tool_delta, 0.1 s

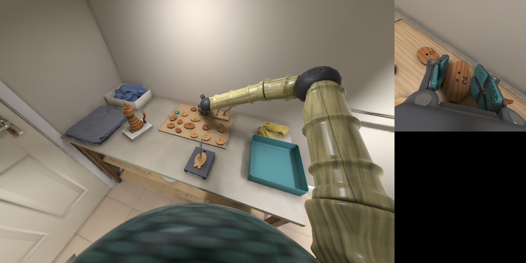R 55 613 824, -2 67 74, 100 0 2, 59. Base. Head 4 46. Camera 656, 0 73 69, 100 0 0

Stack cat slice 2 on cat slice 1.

R515500486501498499490
